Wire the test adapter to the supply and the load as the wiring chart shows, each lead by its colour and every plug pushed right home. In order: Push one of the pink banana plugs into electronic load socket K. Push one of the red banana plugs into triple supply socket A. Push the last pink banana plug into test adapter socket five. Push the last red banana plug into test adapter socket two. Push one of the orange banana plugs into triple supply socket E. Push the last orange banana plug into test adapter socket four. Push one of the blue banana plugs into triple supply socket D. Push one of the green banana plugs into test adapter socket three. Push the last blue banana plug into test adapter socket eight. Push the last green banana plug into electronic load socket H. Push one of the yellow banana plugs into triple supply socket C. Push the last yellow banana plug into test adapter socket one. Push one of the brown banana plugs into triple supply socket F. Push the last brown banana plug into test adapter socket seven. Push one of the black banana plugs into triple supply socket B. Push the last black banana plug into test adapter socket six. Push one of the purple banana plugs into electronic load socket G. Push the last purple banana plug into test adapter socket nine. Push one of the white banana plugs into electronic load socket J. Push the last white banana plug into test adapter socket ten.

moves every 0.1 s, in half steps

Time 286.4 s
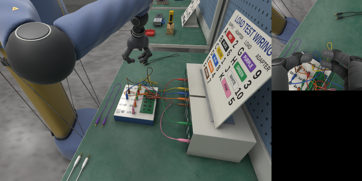C540 R495607439490595529594499535020t500478659i515521660m485521660e453530321

R507502531488438495500e581430555
R505506541490420494500e588430571
R507510544491410493500e585438582
R506512545494406494500e578442586
R504514546497404495500e570450589
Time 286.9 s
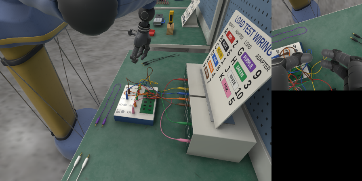C540 R497610448481598510545500589020t500478659i515521660m485521660e475512341

R501514546497406495500e563452588
R501512546499406494500e555458586
R503512545500406496500e547472584
R501514546501406495500e539480579
R501514546501406495500
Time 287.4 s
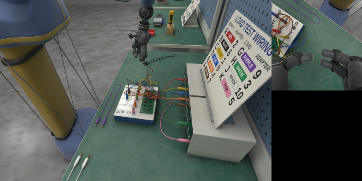C540 R499614460484598493458499591020t500478659i515521660m485521660e490502365

R500514544501406495500
R502514543504406495500
R500514544504404495500
R500512544505406497500e516486546
R502514543505406497500e511490535
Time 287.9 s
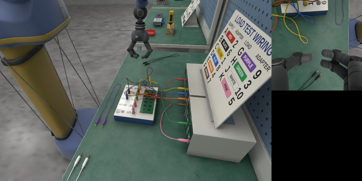C540 R500619471496599488403499524020t500478659i515521660m485521660e496499381

R504514542506406499500e508496530
R502514543504406500500
R504512542504406500500
R501514541505406501500
R502514543506406503500
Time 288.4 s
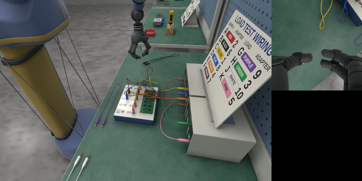C540 R501623482504600493421499439020t500478659i515521660m485521660e498498389

R504514542505406504500e505490520
R503514540502404503500e506486526
R502514543502404503500
R504514542502406503500
R504512542500410504500
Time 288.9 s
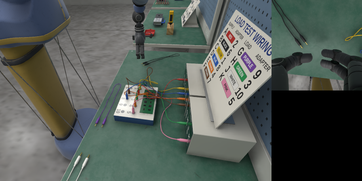C540 R503628493503600499498499400020t500478659i515521660m485521660e500495398

R504512539500414504500
R503510533500430504500e503504526
R500506521499452503500e501512513
R498502513500472500500e501510509
Re500500500
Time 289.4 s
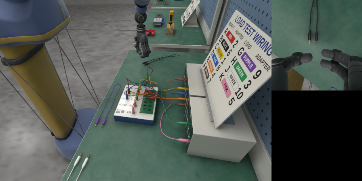C540 R504631500500600500552500415020t500478659i515521660m485521660e501495405

hold
hold
hold
hold
R503524501t500497500i500503500m500503500
R507550500
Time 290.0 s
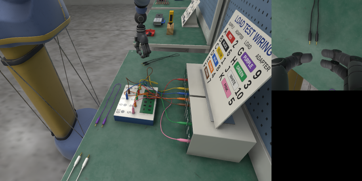C540 R504633500501600500553500415022t500477659i515521660m485521660e501496405

R510574501499500503500t500498500
R510582501
R505570501
R501550502
R504526507
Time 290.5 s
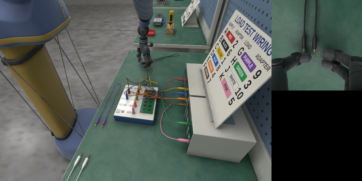C540 R506652500499600499553500415026t500475659i515524660m485523661e500509409

R514510513
R522502517
R527500519
R527498519
R526498520
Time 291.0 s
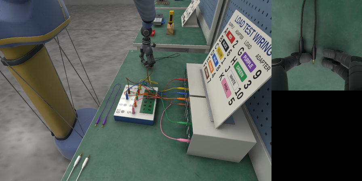C540 R512654504499600500553500415026t500475659i515524660m485523661e500511413

R518498522
R508498521
R501498513
hold
hold
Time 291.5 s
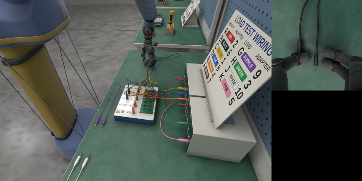C540 R515653508499600500553500415026t500475659i515524660m485523661e500511417

hold
Rt500506500i500495500m500494500
hold
Rt500505500i500495500m500494500
Rt500503500i500495500m500494500
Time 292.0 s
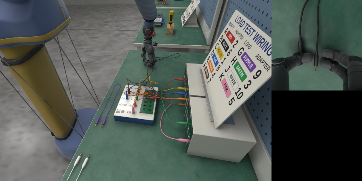C540 R515653508499600500553500415015t500481659i515519660m485518661e500511417

Rt500503500i500495500m500494500
Rt500503500i500495500m500494500
Rt500504500i500495500m500494500
Rt500501500i500495500m500494499
Rt500499500i500495500m500500499
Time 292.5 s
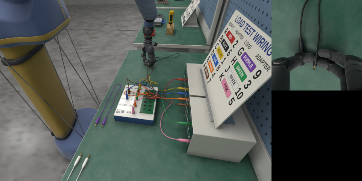C540 R515653508499600500553500415005t500484659i515512660m485511661e500511417

Ri500495500
Rt500504498i500499499m500497498
hold
Rt500505498m500495499
Ri500499499m500496499
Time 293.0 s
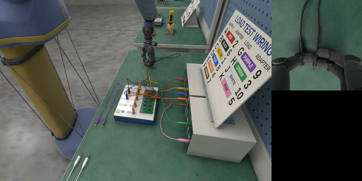C540 R515653508499600500553500415004t500484659i515511660m485510660e500511417

hold
Ri500498499
hold
hold
R494472497
R492446491502506499500
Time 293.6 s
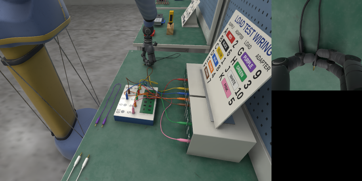C540 R515652508499600500553500415004t500484659i515510660m485510661e501510416

R506426483502526499500
R522424473500550500500
R540432470498572501500t500505498i500497499m500495498
R554442466499586503500
R560446465501592502500t500506497i500496498m500494497e497494463
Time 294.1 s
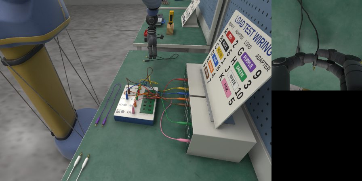C540 R523633500500600501503501400004t500484659i515510660m485510661e500503404

R559446463501592502500
R558444464500592500500t500507496i500495498m500493497e497488471
R558446464500592500500e499468478
R554448462500592500500t500508495i500494497m500492496e500462479
R550452459500592500500e499456482
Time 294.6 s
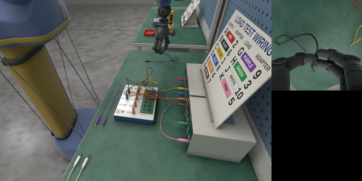C540 R539619489500600502425501434003t500484659i515510660m485510661e499496395

R542458452500592500500t500510494i500494496m500491495e495474473
R535464445500594500500e488496456
R518482436500594500500e486522444
R512484430502594499500t500511494i500493496m500490495e485522439
R500496426500594500500e478528434
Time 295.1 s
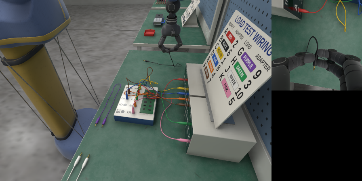C540 R547612473502600502401501516003t500484659i515510660m485510661e496495381

R494496422499594498500t500512493i500492495m500489494e477524433
R484508421499592498500e475510434
R483510420500588500500e477496437
R488502419500588500500t500513492i500491495e476480442
R483512415500592500500e478484446
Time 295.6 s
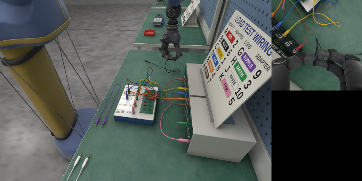C540 R545614451503600500448502585003t500484659i515510660m485510661e489496363

R485508419499590498500
R482522422500584500500e477496453
R487542438500568500500e482506469
R493568460498546501500e488540484
R495590480498524501500e495564499
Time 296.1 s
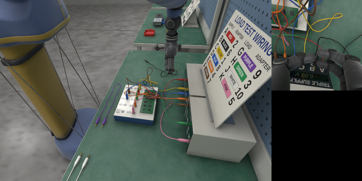C540 R542624432503600497514503599003t500485659i515510660m485510661e484497352

R496592493500508500500e501562509
R498570501e502544511
R497556502e502538511
R498528504
R497508502
